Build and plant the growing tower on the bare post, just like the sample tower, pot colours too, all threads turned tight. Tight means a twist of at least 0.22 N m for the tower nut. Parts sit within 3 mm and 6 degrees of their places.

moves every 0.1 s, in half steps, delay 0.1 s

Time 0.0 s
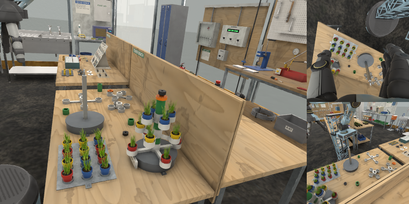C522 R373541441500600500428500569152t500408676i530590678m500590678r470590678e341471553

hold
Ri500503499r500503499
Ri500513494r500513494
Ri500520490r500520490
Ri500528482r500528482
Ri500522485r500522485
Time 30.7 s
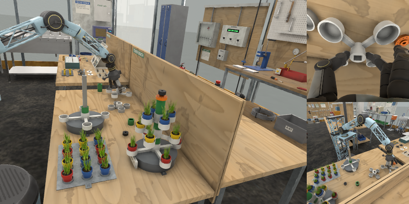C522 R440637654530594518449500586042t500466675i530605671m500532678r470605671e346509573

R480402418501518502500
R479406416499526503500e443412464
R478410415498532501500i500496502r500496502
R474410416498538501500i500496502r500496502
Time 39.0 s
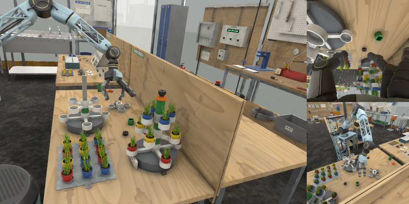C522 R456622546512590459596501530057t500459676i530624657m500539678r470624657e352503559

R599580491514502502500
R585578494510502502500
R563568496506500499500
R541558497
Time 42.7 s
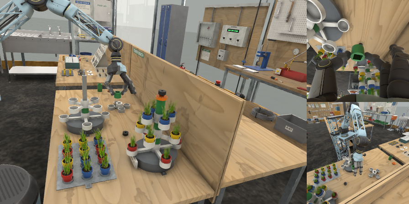C522 R453600537514594469592499539036t500469676i530597675m500528677r470595676e339481544

R425390478498486501500i500498501
R421390478499488503500
R420394476499488503500
R416398476499488503500
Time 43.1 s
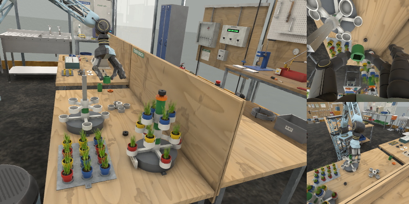C522 R440580533517594470588499547036t500469676i530596676m500528677r470594676e323468536

R409410477498490501500
R407430481498492501500
R416460485
R434486490
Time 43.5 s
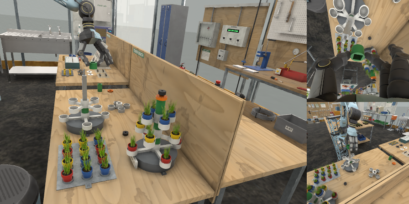C522 R418560528520594472584499555036t500469676i530595676m500528677r470594676e298454520

R461510495
R483520498
R496516500499500503500
hold
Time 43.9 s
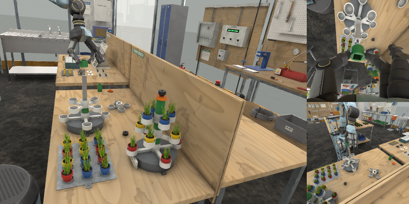C522 R411561527519594471584499554036t500469676i530595676m500528677r470594676e294453518

hold
R500500500
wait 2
R500506500
R502512499
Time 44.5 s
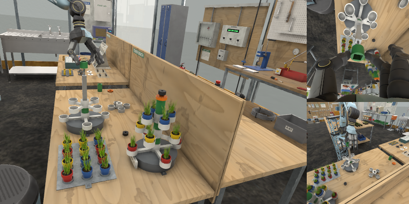C522 R411562527519594471584500555036t500469676i530595676m500528677r470594676e295453518

R502524499501500502500
R501532497
R500540500
R500542500
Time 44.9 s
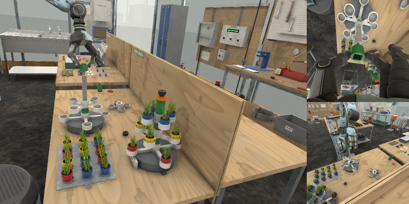C522 R411567526518594472584501555036t500469676i530595676m500528677r470594676e297454520

R498540501
R500538500
R500540500499500498500
R498548501495500496500
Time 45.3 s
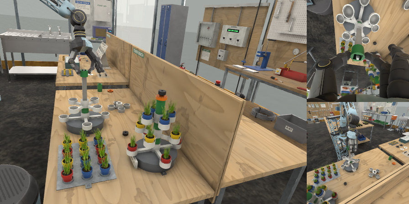C522 R411575526518594472584501555036t500469676i530595676m500528677r470594676e300455522

R497558504486500490500
R497566504475500482500
R497574506467500479500e512530593
R497576506466500477500
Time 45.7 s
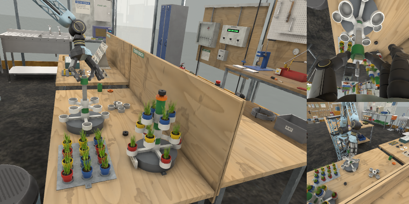C522 R411587527524589462584500554036t500469676i530595676m500528677r470594676e303458530

R498574505473498483500
R498570501486498490500
R499560498
R499550498
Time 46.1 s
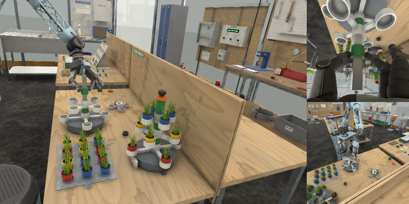C522 R411603527534578447584500555036t500469676i530595676m500528677r470594676e307466550

R500534500
R500518500t500507498i500499500m500490498
R500508500t500502499i500499500m500497499
Rt500499500i500501500m500501500
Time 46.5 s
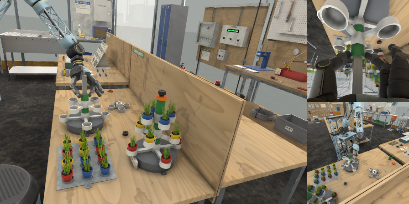C522 R411610527535577447584500555036t500469676i530595677m500528678r470594676e310470556

Ri500501500
R500502500t500499500
Rt500499500m500501500
Rt500497500m500503500
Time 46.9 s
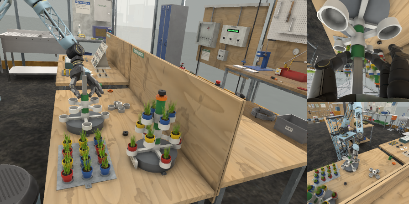C522 R411611527535577447584500555040t500467676i530596676m500530678r470594676e310471556

Rt500492500i500509495m500508500r500510495
Rt500492500i500516491m500508500r500519489
Rt500494500i500521487r500520489
Ri500519487r500519487
R498496501i500513490m500502500r500512491
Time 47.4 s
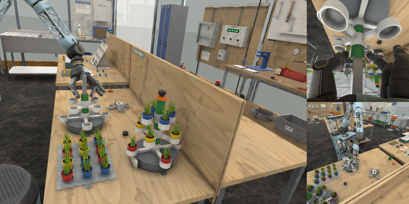C522 R411611527535577447584500555055t500460676i530613667m500538678r470613666e310471556

R492484511t500496500i500508493m500504500r500509493
R485474524i500505496r500506495
R481476546t500497500
R484486565500498500500
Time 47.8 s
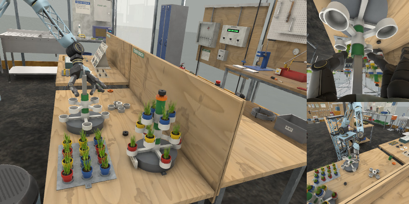C522 R409608530535577447584500555060t500457676i530623659m500541678r470624658e308469555

R502500587502492504500r500503497
R522512599505486506500
R542524607511476508500
R553530606512470510500
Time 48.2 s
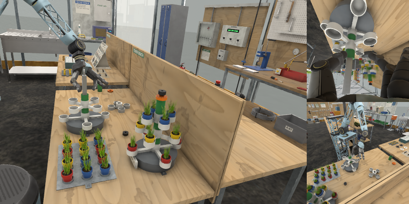C522 R409607547536579450580500559062t500456676i530625657m500542678r470622660e307470558

R563534603514464513500
R570540599515462515500
R573546593516462514500
R575550587515462515500
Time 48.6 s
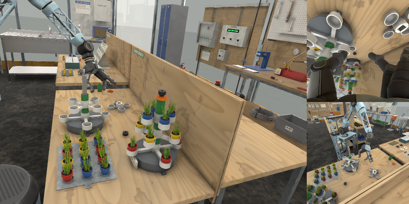C522 R422615569539586466564502577062t500456676i530624657m500542678r470622659e318476559

R577554586513464516500
R580558584512468514500
R576564580508472511500
R570566574506478508500
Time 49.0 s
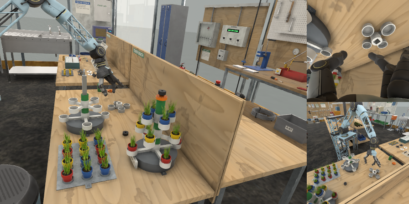C522 R440628591534593484541501591062t500456676i530624657m500542678r470622659e342491558

R556564559506488503500
R540558542
R522546520502498499500
R508534507
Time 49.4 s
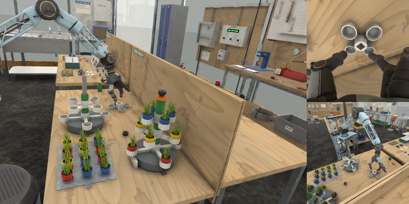C522 R450640602532594488534501594062t500456676i530624657m500542678r470622659e352505562

R502518499
R502506499
hold
hold
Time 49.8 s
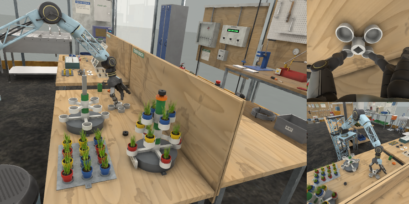C522 R451644603532594488533500594062t500456676i530624657m500542678r470622659e352506563

R499500498
hold
R500502500
R500510500
R498520501t500501500m500499500r500502498
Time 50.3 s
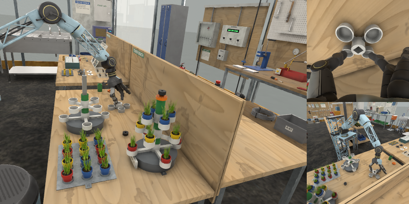C522 R451644602532594488533500594062t500456676i530624657m500542678r470622659e352506562

R498528501t500505500m500495500
R500530500t500506500m500494500
R500524500t500509500m500491500
R500516500t500510500m500490500
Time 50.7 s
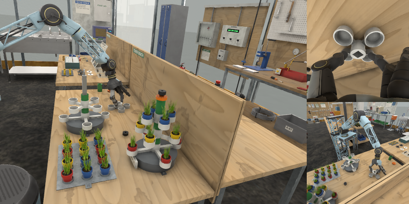C522 R450649603532594488533500594056t500459676i530624657m500539678r470622660e353509564

R499508498t500503500m500496500
R499504498t500506499i500497503m500490498r500499500
Rt500509497i500493506m500484495r500496503
Rt500510497i500492506m500483495r500493506
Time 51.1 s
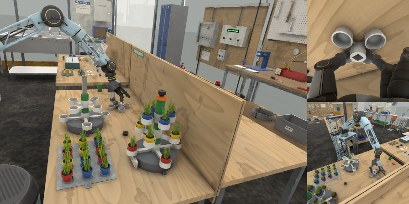C522 R450651602532594488533500594045t500465676i530624658m500533678r470621661e354510565

Rt500512497i500492506m500482495r500494504
Ri500492506r500496503
R500498500i500492505r500496503
R500480500i500492505r500494504
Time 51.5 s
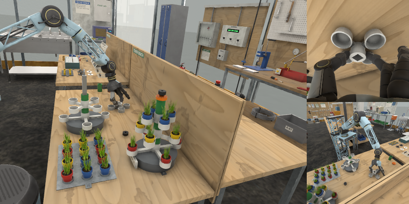C522 R450652602532594488533500594042t500466675i530613666m500531677r470611668e354510565

R498456496i500492505r500497502
R491426482i500492505
R483406468i500492505r500499500
R473394453i500493504e463414442
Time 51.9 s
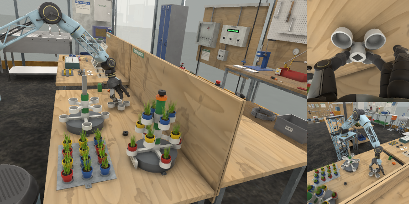C522 R450643601533594488533500594042t500466675i530605671m500531677r470607671e351504562

R466388443r500498501e455410435
R463386434501502502500i500497501r500495503
R462386432
R462388432498504501500
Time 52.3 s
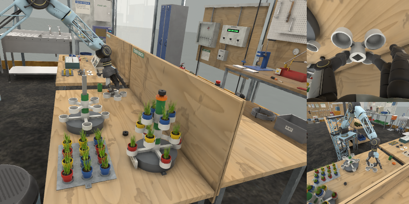C522 R442618588533594489533499594042t500466675i530597675m500531677r470604673e338481545

R461390430i500497501
R459390431
R459390426499504503500
R458392425
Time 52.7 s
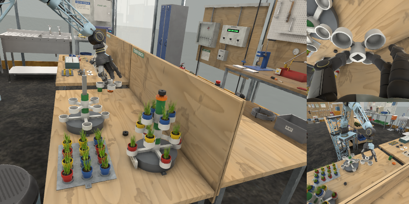C522 R435597575533594488535499594042t500466675i530595676m500531677r470601674e327470535

R458394425498504501500
R458396423498504501500
R458398420
R457402414499504503500
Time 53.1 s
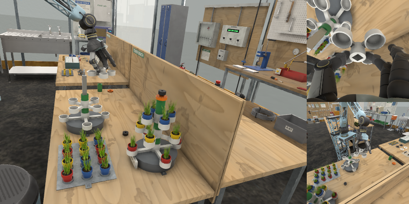C522 R426575559533594488537499593042t500466675i530595676m500531677r470601674e311458522

R456410410
R456432408
R459458409498502501500
R467490420
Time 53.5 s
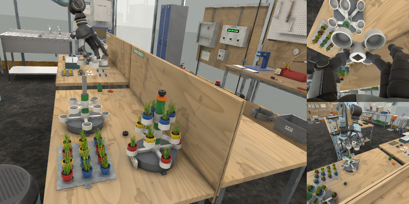C522 R416557541532594487538499592042t500466675i530595676m500531677r470601674e293452510

R473512435
R484524461
R493524483
R500516496
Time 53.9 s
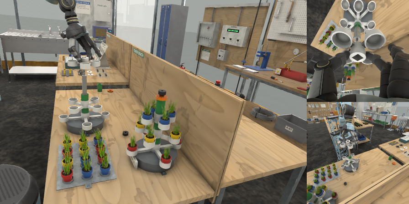C522 R411558527532594487539500592042t500466675i530594676m500531677r470601674e286450505

R499508498
hold
hold
hold
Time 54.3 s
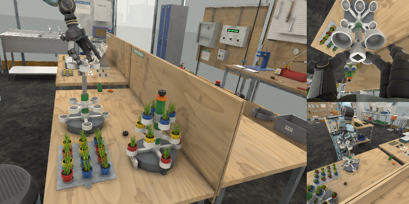C522 R410560526531594486539500592042t500466675i530594676m500531677r470601674e286450505

R500504500
R500512500500502500500
R500524500
R500532500
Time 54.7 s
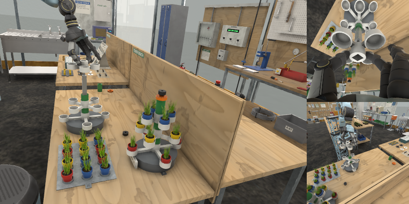C522 R410562526531594486540500592042t500466675i530594676m500531677r470601674e287450506

R500538500
R500538500
R500538500
R500536500
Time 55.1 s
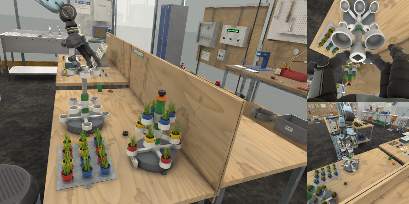C522 R411570526531594486540500592042t500466675i530594676m500531677r470601674e290451507

R498542501
R498544501498500496500
R497548499493500486500
R496552500491500478500
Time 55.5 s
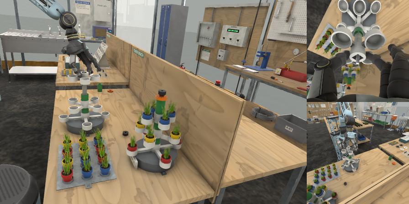C522 R411581526535592484540501592042t500466675i530594676m500532677r470601674e294452510

R496550500490500476500
R496542500491500478500
R496534502492498480500
R496532500493500481500
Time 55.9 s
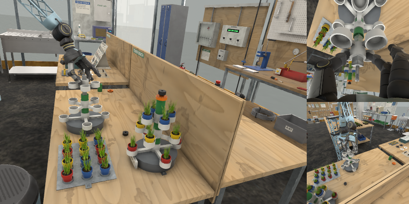C522 R410590526549584479540500592042t500466675i530594676m500532677r470601674e296453514

R497536499491500482500
R498542501492500484500
R498536501494500488500
R500520500
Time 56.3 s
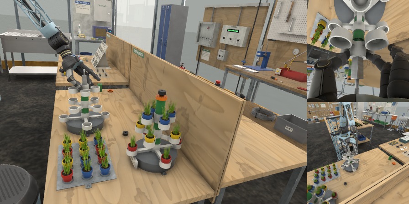C522 R410597527557578475540500592042t500466675i530594676m500532677r470601674e298454520

hold
hold
hold
R499504498500498500500
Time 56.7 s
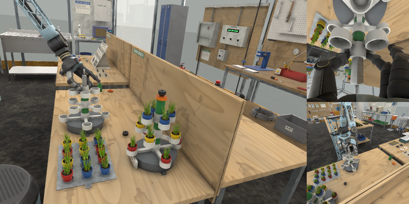C522 R410598527558577474540501592042t500466675i530594676m500532677r470601674e300455522

R499508498t500508498m500487497
R500508500500498500500t500503499m500495499
R500506500t500499500m500499500
Rm500501500
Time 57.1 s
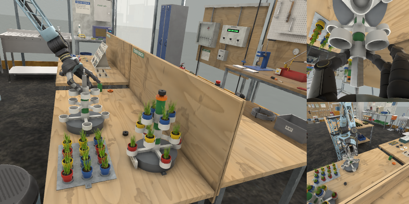C522 R410600526559577475539501592044t500465675i530594676m500533678r470601674e301455523

Rt500499500
Rt500499500m500501500
Rt500497500m500503500
Rt500492500i500510495m500507500r500508495
Rt500491500i500519489m500508500r500513491
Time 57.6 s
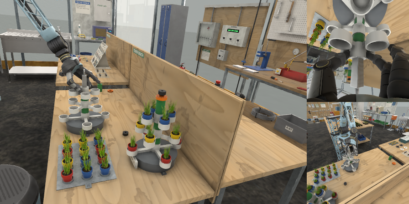C522 R410600526559577475539501592049t500463675i530595676m500535678r470601674e301455523

Rt500494500i500520488m500506500r500514491
Ri500519487r500514490
R498496501i500513490r500512491
R488484506
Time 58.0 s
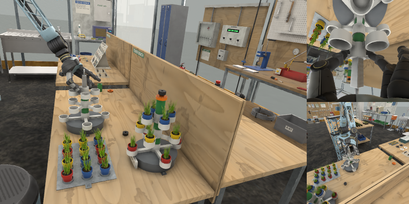C522 R410600527559577475539501592062t500457675i530619661m500542678r470620662e301455523

R474472516i500505496r500505496
R463468537i500503498
R460470562500502500500
R464482591500514500500r500501498
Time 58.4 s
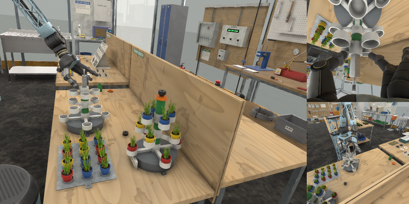C522 R403594534559577475539500592062t500456675i530625657m500542678r470623659e294453519

R469494613501530502500t500501500m500499500r500502498
R478508622502546504500m500498500
R485514618502558504500t500505500i500497503m500492499r500502499
R492518610502566504500t500502500i500500499m500498500r500503497
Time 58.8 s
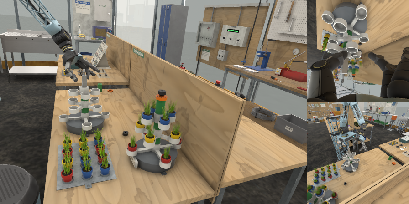C522 R398593555550578462560500580061t500457675i530624657m500541678r470622660e297456529

R496520604502568504500t500504500i500499501m500495500r500502498e574562603
R499520598502570504500t500500501i500501499m500502501r500502498e580568589
R501520592504572503500i500504496e579574583
R503522589503576501500t500499500i500504496r500501499e573580579
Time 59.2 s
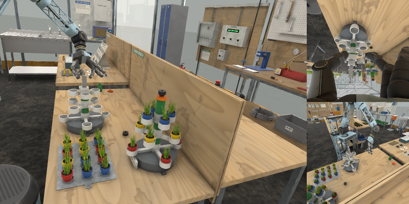C522 R396597576524579444592500540054t500460676i530622660m500537678r470624658e312468550

R505522588503576501500
R506522585504576500500i500504496
R507520582504578500500
R507520578504578500500
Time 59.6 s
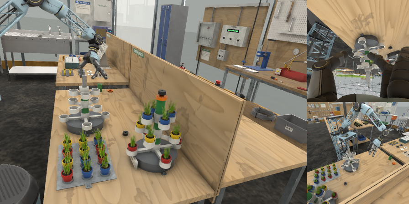C522 R395602597487581443597500478057t500459676i530622660m500539678r470625657e330490569

R508522577504578498500
R508522575504578498500
R508522575504580498500
R506522576503580496500
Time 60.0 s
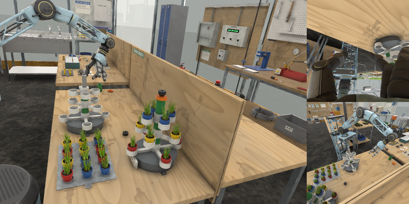C522 R395606613462582457575500434057t500459676i530622659m500539678r470625657e338502575

R506522576503578496500
R504524577504578495500
R506526576504580495500
R504526581502580495500
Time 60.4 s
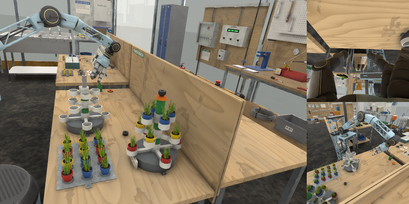C522 R395611631447584485528500404057t500459676i530622659m500539678r470625657e345512576

R502526587502580495500
R501530592502578495500i500504496
R501532592500576496500
R502538598499572494500
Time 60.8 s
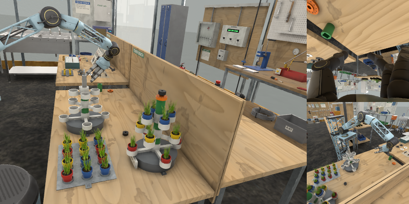C522 R395618653450585517466499406057t500459676i530622659m500539678r470625657e343513579

R501542601499566494500
R501548601500552496500
R504554599500536496500
R506558585500520496500
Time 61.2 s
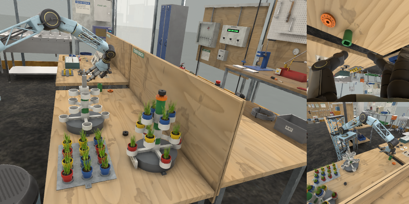C522 R395627676461586533434499425057t500459676i530622659m500539678r470625657e340520586

R504556563
R504548534
R506540512
R504524500
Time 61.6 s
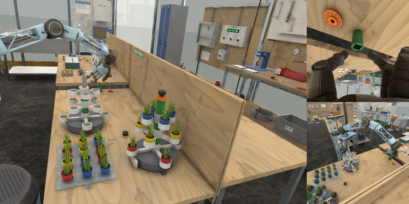C522 R395637685463587534431499427057t500459676i530622659m500539678r470625657e341530591

R504510498502502499500
hold
hold
hold
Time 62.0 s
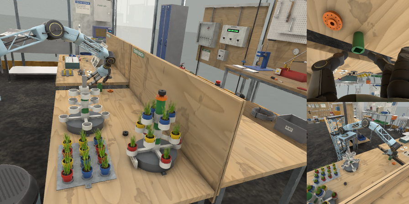C522 R395639685464586535431500428057t500459676i530622659m500539678r470625657e341531591

hold
hold
R501500497
hold
R502500499
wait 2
